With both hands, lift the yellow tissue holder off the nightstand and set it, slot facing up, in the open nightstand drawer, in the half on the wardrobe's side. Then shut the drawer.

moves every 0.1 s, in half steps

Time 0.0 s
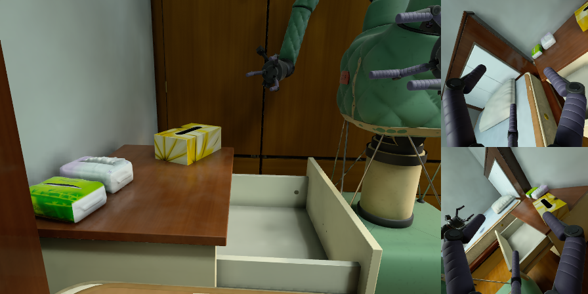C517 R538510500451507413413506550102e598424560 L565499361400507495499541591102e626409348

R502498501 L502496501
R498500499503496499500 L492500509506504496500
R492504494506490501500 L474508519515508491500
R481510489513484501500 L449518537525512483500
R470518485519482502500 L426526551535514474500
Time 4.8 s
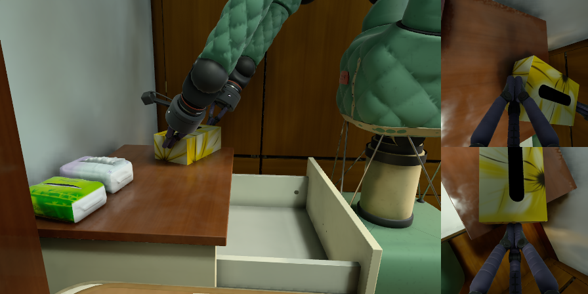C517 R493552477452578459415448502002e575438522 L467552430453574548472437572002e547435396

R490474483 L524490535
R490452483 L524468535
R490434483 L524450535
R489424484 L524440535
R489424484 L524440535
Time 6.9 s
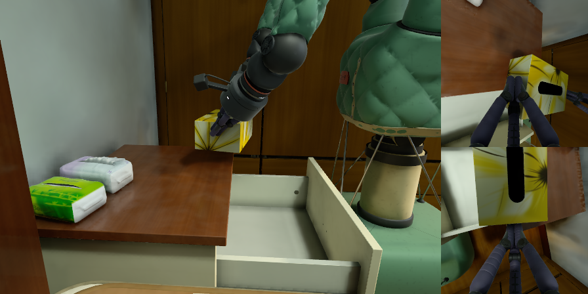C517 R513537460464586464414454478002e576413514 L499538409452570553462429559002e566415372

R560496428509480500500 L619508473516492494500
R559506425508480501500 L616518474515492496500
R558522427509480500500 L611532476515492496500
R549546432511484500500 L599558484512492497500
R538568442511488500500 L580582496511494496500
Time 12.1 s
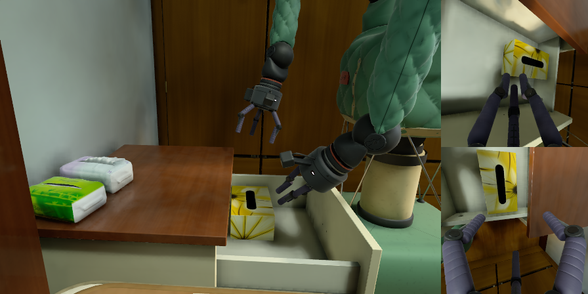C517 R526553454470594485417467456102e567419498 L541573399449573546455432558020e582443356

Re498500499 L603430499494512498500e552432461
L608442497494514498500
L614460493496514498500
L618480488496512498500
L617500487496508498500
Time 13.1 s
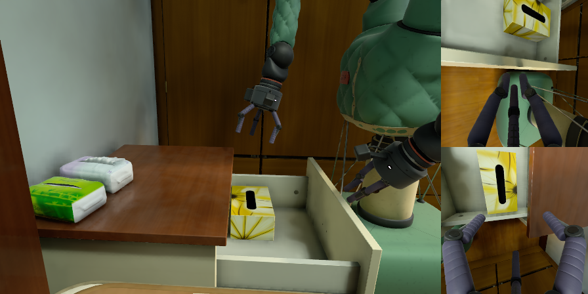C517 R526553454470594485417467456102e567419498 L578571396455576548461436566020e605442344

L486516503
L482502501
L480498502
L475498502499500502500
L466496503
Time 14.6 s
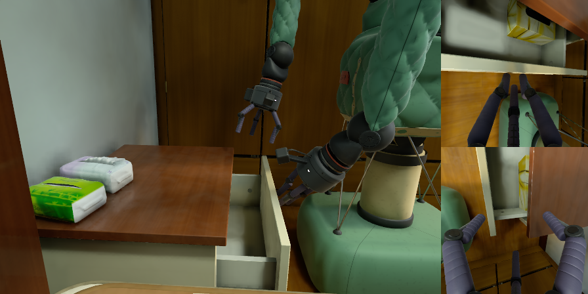C517 R526553454470594485417467456102e567419498 L537575399451576543462437568020e578443359

L405496509496496505500
L412496507496498505500
L426496505
L439496504
L457496503499498502500
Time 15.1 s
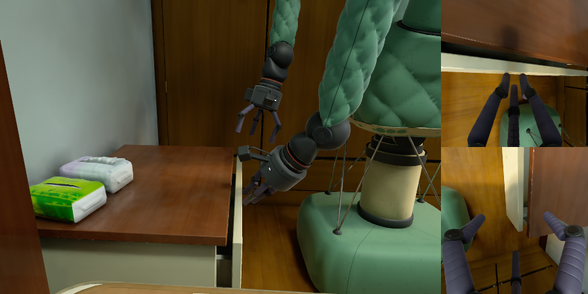C517 R526553454470594485417467456102e567419498 L518575400449576541463438569020e569444366

L468496504
L477496503
L481496503
L486496503
L488496502
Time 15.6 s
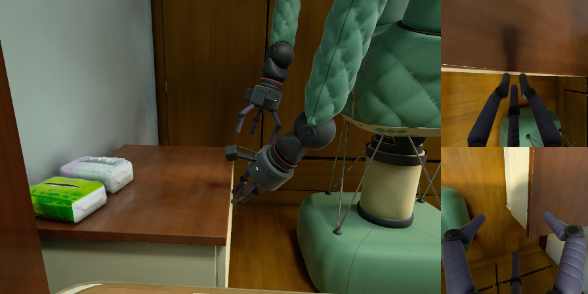C517 R526553454470594485417467456102e567419498 L513575401449576541463438569020e567445368

hold
hold
hold
L514492497
L538486497499500502540
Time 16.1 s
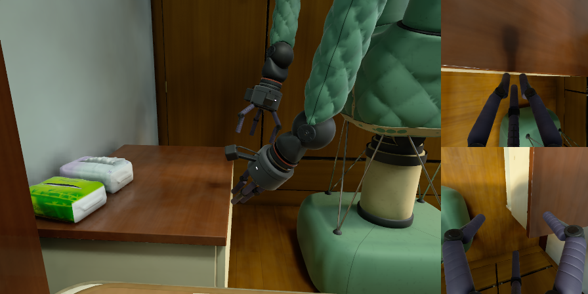C517 R526553454470594485417467456102e567419498 L513575401448576540463438569020e567445368

L570472495499500502540
L589458497500500500540
R502496501 L587442494500500500540
L580432496502500501540
L562436498500502500540
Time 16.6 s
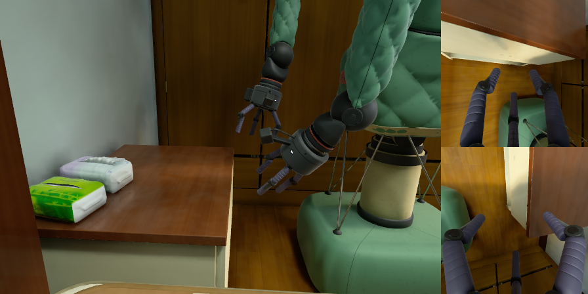C517 R526553454470594485417467456102e567419498 L531565399448575540463438569060e575435362

L544444499500502500540
L523464501500502500540
L511482500502500501537
hold
hold
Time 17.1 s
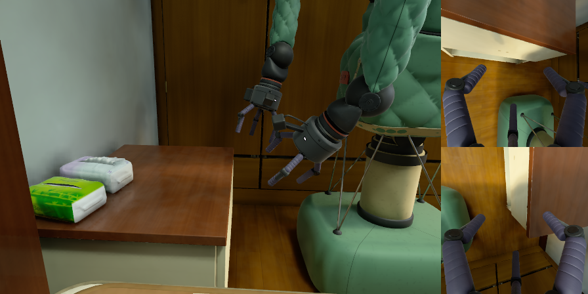C517 R526553454470594485417467456102e567419498 L535559399448575541463437569102e579428360

hold
hold
hold
hold
hold
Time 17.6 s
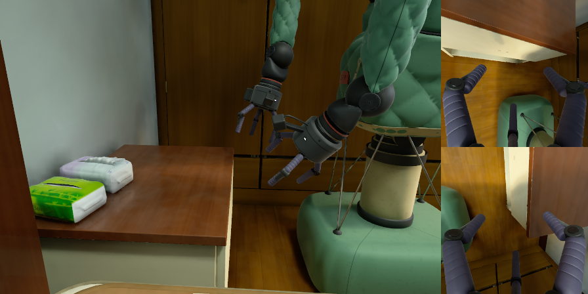C517 R526553454470594485417467456102e567419498 L535559399448575541463437569102e579428360

hold
hold
hold
hold
hold
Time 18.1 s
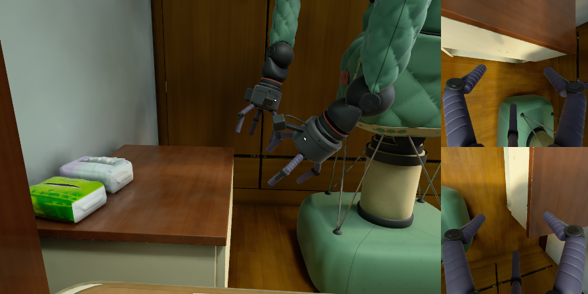C517 R526553454470594485417467456102e567419498 L535559399448575541463437569102e579428360

done
